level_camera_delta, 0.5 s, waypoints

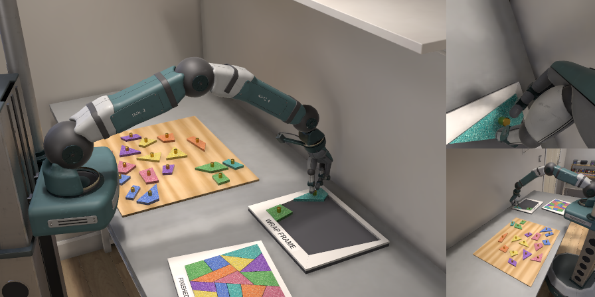R 242 949 1548, -7 93 -36, 64 32 70, 13, tips 18 14 125, 19 43 118, 5 40 64. Base. Camera 985, -2 46 89, 100 4 0

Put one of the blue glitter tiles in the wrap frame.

R419481519504506503499t500501500i500500500m500500500 B500500500
